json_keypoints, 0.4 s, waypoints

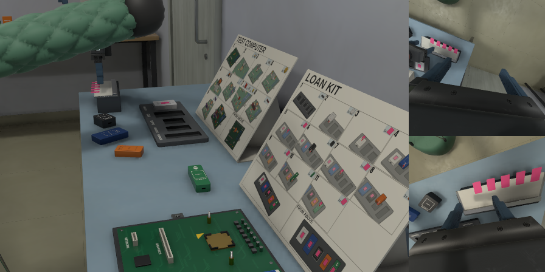R 596 253 112, 0 0 -100, 20 98 0, 67. L 531 519 358, 0 0 -100, 0 100 0, 110. Camera 323 -1234 466, 38 85 -36, 91 -41 0
{"right": {"points": [595.8, 253.6, 232.0, 587.1, 210.4, 112.1, 604.6, 296.0, 111.8]}, "left": {"points": [531.6, 519.6, 477.8, 531.3, 584.4, 357.7, 531.3, 454.4, 357.9]}}

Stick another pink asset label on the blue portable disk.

{"right": {"points": [577.5, 263.6, 235.2, 568.4, 220.6, 115.3, 585.8, 306.2, 115.1]}, "left": {"points": [532.1, 519.2, 477.6, 532.0, 584.1, 357.6, 532.0, 454.1, 357.6]}}
